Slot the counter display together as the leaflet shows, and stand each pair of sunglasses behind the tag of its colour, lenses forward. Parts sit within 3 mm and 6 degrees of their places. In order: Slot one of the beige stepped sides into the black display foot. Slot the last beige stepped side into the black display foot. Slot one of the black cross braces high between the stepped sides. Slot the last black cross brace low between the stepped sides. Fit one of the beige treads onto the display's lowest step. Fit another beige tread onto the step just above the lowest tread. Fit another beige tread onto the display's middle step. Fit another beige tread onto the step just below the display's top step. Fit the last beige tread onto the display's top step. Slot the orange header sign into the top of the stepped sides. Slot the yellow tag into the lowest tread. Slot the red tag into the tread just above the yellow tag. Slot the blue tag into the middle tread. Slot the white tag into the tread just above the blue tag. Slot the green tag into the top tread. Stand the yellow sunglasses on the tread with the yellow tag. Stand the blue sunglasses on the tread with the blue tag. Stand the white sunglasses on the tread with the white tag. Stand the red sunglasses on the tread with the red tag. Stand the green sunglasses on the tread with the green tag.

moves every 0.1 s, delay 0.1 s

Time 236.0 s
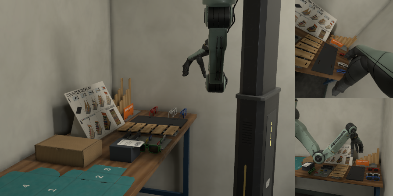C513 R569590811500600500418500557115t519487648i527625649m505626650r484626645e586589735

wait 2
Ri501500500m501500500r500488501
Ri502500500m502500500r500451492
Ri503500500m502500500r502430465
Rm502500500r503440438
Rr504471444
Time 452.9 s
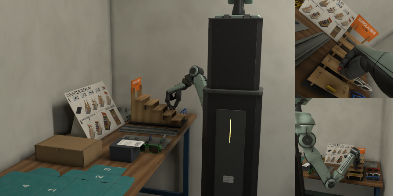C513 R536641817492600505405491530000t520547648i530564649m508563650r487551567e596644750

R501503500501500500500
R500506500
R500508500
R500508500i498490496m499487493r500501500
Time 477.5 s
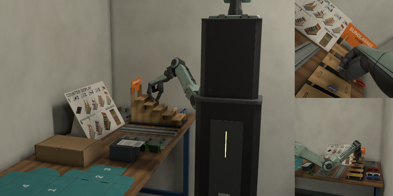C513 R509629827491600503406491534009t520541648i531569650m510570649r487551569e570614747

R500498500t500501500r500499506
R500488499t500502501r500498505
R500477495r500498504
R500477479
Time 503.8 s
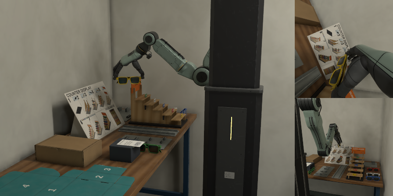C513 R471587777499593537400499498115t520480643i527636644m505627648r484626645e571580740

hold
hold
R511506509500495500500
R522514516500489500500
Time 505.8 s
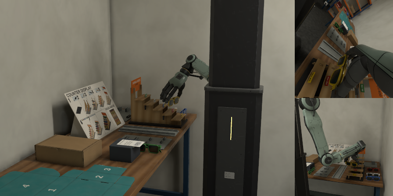C513 R538628810466592517449497414115t519480643i527636644m505627648r484626645e603587752

R518526513501488498500
R510522507501491499500
R505521503500495498500
R502519501500498498500
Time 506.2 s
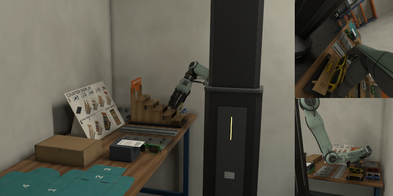C513 R545638815463592512463498407115t520479643i527635645m505627648r484626645e602585757

R501512500501499499500
hold
hold
hold
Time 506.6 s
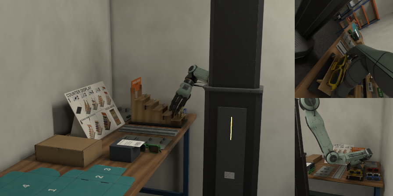C513 R546644815464593512465498406115t520479643i527635645m505627648r484626645e602585758

hold
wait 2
R499500499
hold
hold
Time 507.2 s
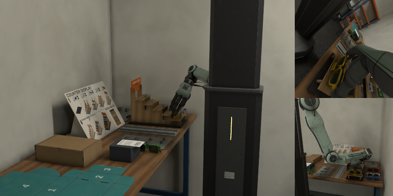C513 R546644814465593512465499406115t520479643i527635645m505627648r484626645e602585758

R500499500
hold
R500500500
R499502499499500498500
R497504499498500496500
R498505499
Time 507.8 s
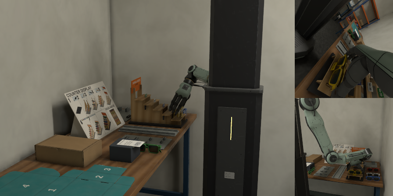C513 R545644814466594511465498406115t520479643i527635645m505627648r484626645e601585759

R499504500499500499500
R500503500
hold
hold
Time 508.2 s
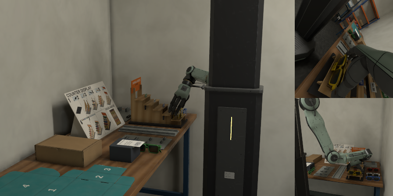C513 R545646814468594509465498406115t519479642i527635644m505627648r484626645e601584760

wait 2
Rt500503501i500494502
Rt501500500i500499500
Rt500499500i500501500m500501500r500501500
Rt500499499i500501500m500501499
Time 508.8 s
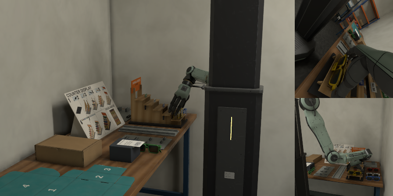C513 R545646814468594510465498406115t520478642i527636644m505627648r484626645e601585760

Rt499499499m500502499r500502499
Rt499499499i500500499m500502499r500502499
Rt506495497i500504496m500506497r500506497
Rt503490494i500507492m500512492r500509494
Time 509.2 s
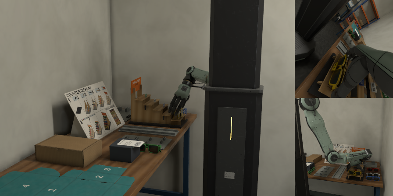C513 R545646814468594509465498406115t519476641i527637643m505629647r484628644e601585760

Rt502490494i500507493m500513491r500513491
Rt496495497i500504497m500509494r500511492
Rt497500500i500501500r500508494
hold
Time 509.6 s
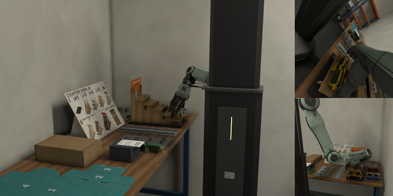C513 R545646814468594509465498406115t520467636i528645636m505643638r484642635e601585760

Rm500501500r500502499
Ri500499500
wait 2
R501486500500502499500
R501473501500505498500
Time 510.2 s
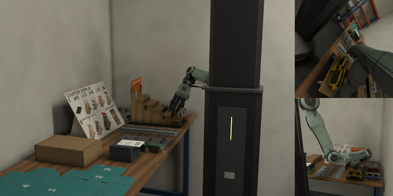C513 R545646814468594509465498406115t519468637i527643637m505644638r484644633e601585759

R501472506499511498500
R502477511498516497500
R502482517498518496500
R501486522498518496500
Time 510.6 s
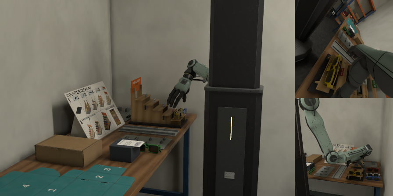C513 R546634818475596513448498415115t519468637i527643637m505644638r484645633e602585759

R500488526497518497500
R500490527497518497500
R501492527497518497500
R500493527498518498500
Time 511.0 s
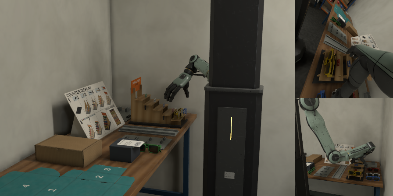C513 R546629829484598515426498433115t519468637i527643637m505644638r484645633e601583765

R500495525498518498500
R500497522497518497500
R500498519497518498500
R499499518497518499500
